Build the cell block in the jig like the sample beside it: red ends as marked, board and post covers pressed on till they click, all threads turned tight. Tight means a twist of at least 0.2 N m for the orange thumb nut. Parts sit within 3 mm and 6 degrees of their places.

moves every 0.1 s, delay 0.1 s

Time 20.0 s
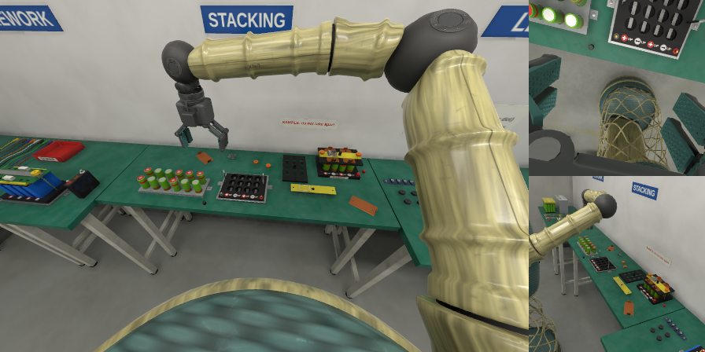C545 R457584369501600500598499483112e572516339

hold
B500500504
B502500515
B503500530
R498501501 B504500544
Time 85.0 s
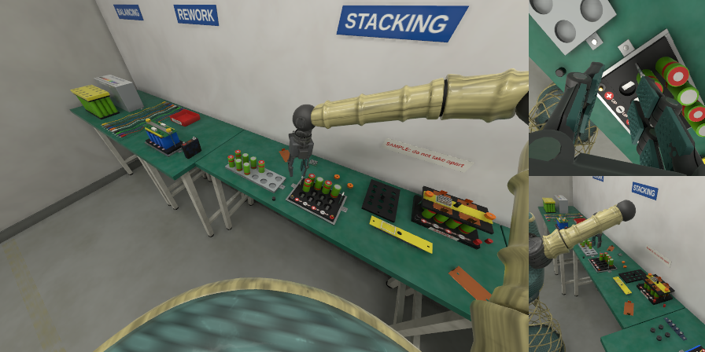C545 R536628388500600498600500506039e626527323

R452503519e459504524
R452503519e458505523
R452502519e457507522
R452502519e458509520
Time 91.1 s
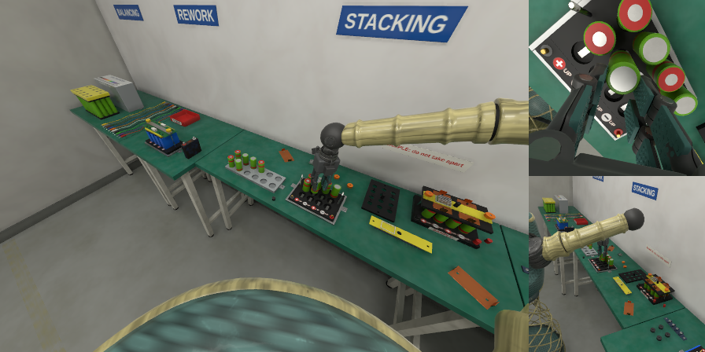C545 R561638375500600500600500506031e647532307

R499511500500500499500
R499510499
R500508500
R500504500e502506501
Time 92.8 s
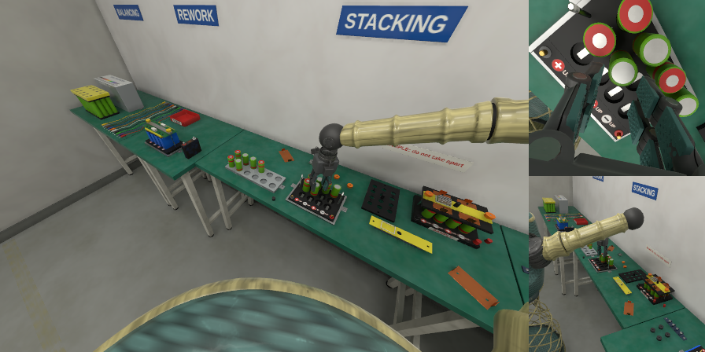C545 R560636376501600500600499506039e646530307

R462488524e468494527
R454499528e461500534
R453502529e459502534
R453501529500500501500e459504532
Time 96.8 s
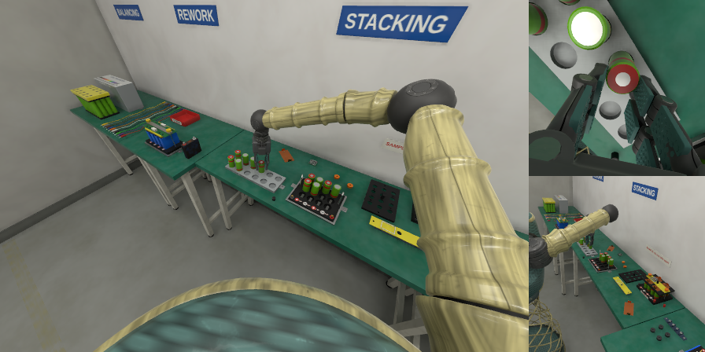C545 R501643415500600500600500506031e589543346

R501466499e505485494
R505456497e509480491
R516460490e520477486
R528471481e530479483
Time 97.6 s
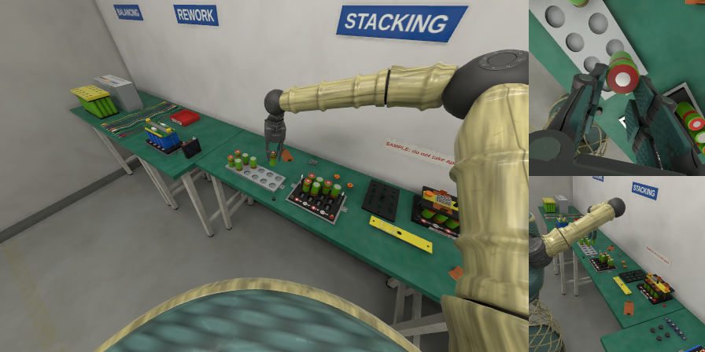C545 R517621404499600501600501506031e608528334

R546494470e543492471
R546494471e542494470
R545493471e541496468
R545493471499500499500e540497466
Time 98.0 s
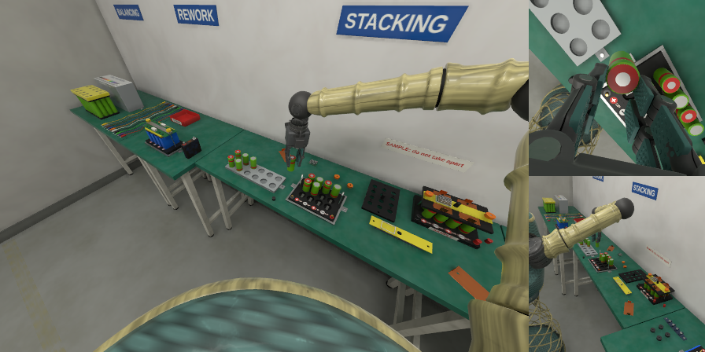C545 R537618391499600501600501506031e627524321

R545494471e539499465
R545494471e539500463
R544497472e537502462
R541502475e533506465
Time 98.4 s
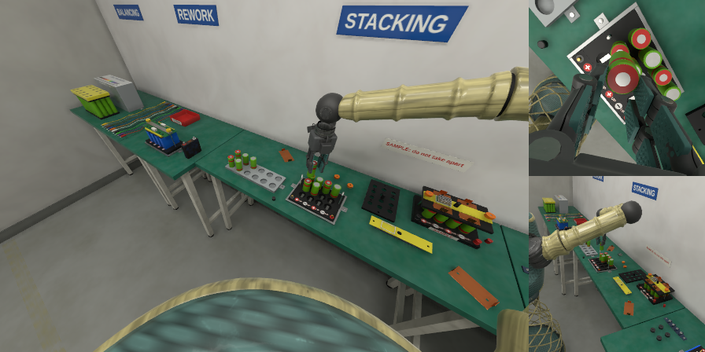C545 R556616378500600500600500506031e645524305

R529518482e523512479
R516534490e512516495
R507542496e505517505
R502539499e501515509
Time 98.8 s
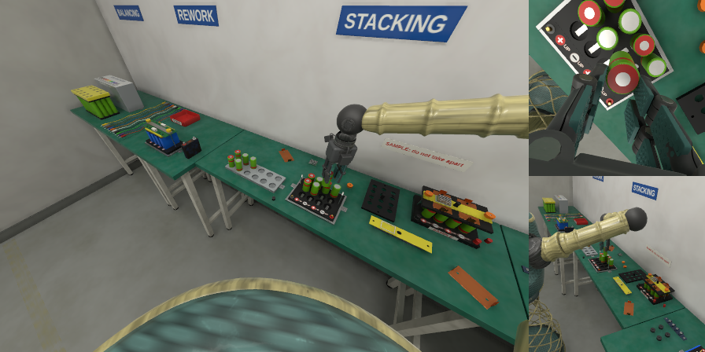C545 R569623370500600500600500506031e655528295

R500528499e499511508
R499516499e499507505
R499507500
hold
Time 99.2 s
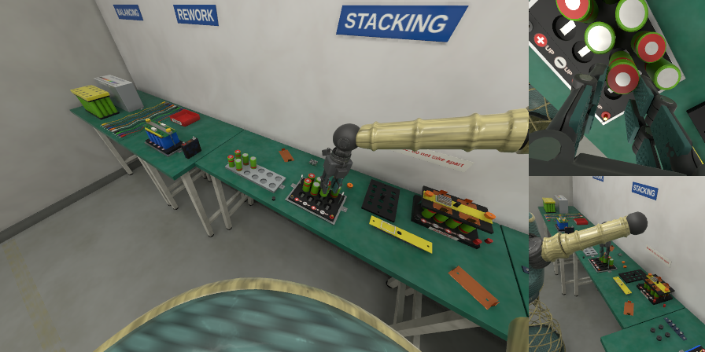C545 R570635370500600500600500506031e655533298

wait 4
R499499500
hold
hold
hold
R499503500
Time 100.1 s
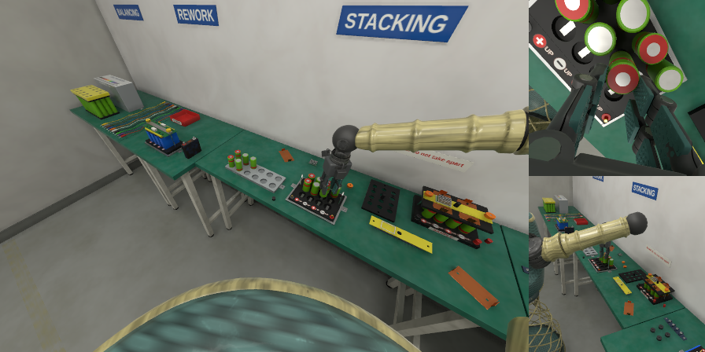C545 R569636370500600500600500506031e655534299

R499508500501500500500
R499511500
R500511500
R500509499
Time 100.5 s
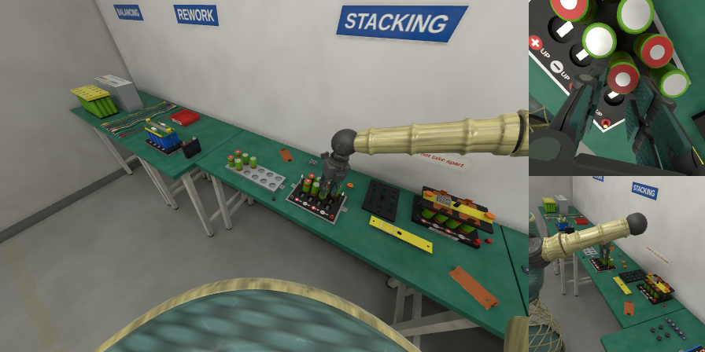C545 R569640370500600500600500506031e655535300

R499508500
R499504500
hold
hold
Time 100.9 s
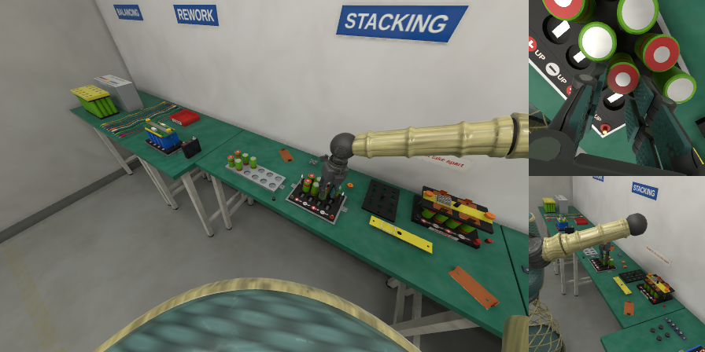C545 R569643370500600500600500506031e654536301

R500500500500500500510
R500500500500500500508
hold
hold
R499498500
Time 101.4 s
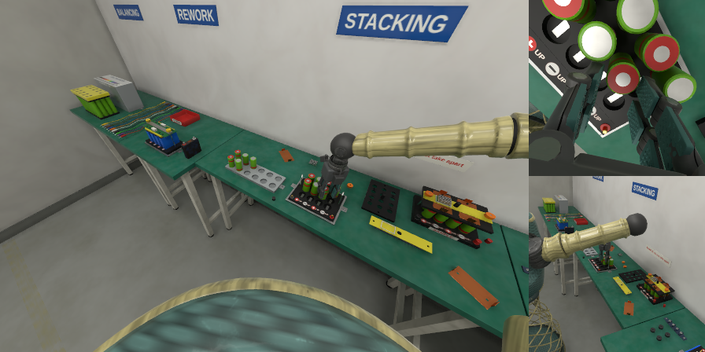C545 R569643370500600500600500506039e654536301

R499492500e503501497
R499483500
R495471502
R488465507
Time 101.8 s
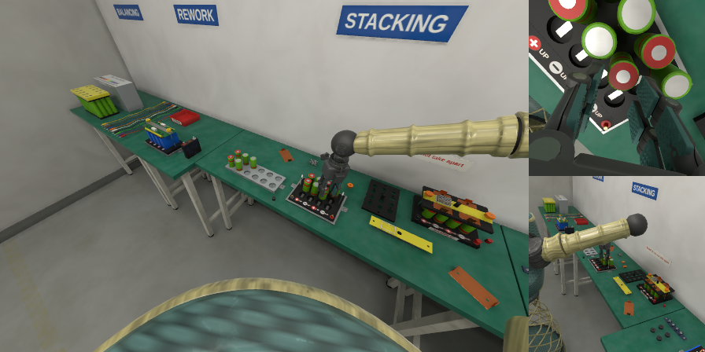C545 R569639370500600501600500506039e655535299

R474474516e481488516
R462488524e471494530
R456498528e463496537
R454501529e461499537
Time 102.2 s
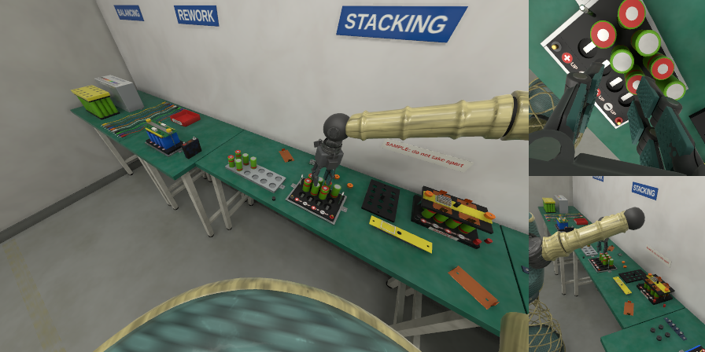C545 R561629375500600500600500506039e647529306

R454501529e459501536
R454501529e459502533
R454502529e459504531
R454502529e459506529
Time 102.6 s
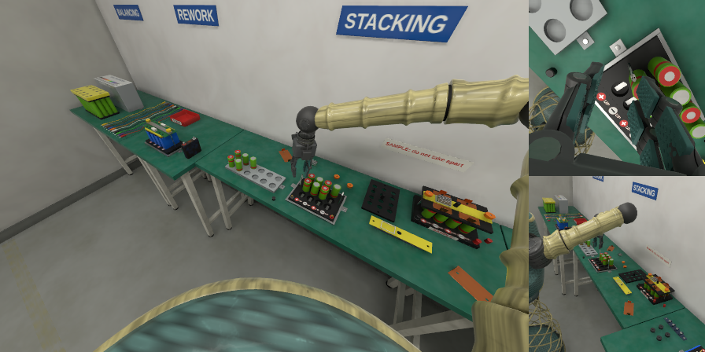C545 R539629390500600500600500506039e629529322

R454501529e457506528
R454501529e456507526
R454501529e455509524
R455502529e455511522
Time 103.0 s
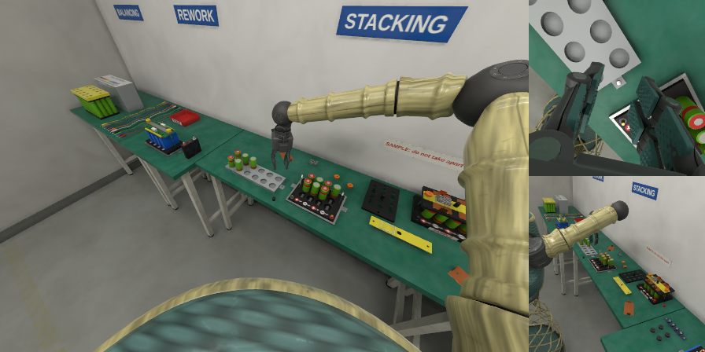C545 R522630401500600500600500506039e610532335

R455502529e454512520
R455502529e454513518
R460503525e458513515
R468505521e464512512
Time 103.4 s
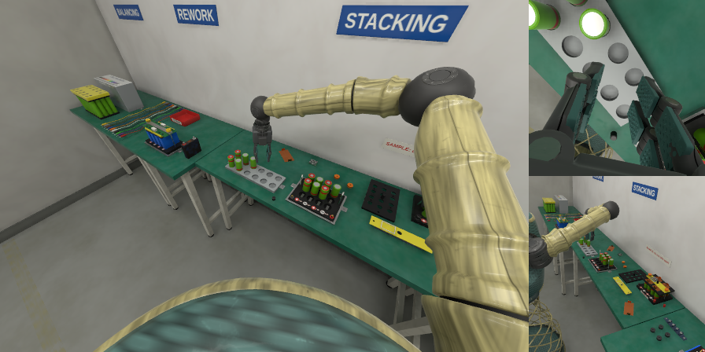C545 R500630416500600500600500506039e589537344

R481508513
R492511505
R499507501
R501502501
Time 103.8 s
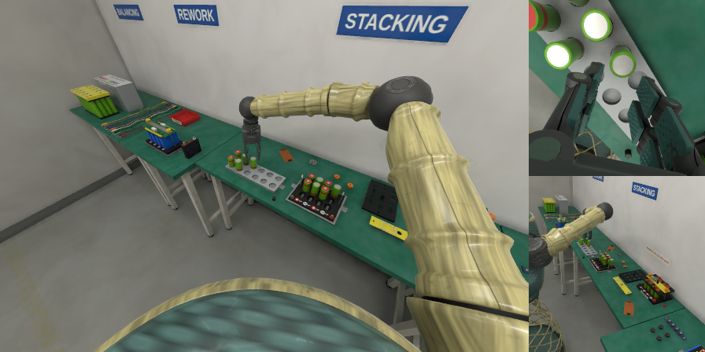C545 R490634422500600500600500506039e578542348

R501500500500500500500
hold
R500501500
R500504501
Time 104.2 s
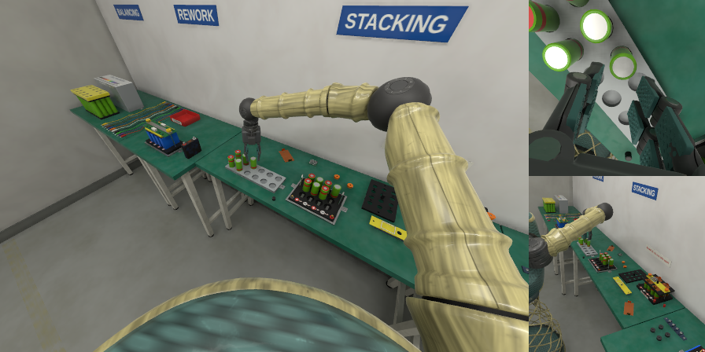C545 R490635422500600500600500506039e578542348

R500509501
R501515501
R501519501e501513503
R500515500
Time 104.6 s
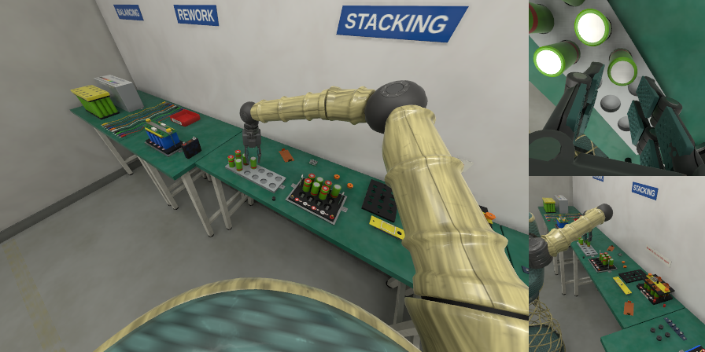C545 R491640422500600500600500506039e578544349

R500509500500500501500
R499504500
R500501500500500500500
R500500500
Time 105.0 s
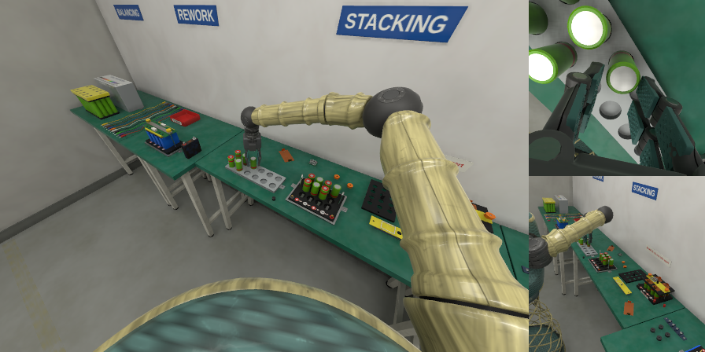C545 R490643422499600500600501506039e578548350

R500500500500500500483
hold
hold
hold
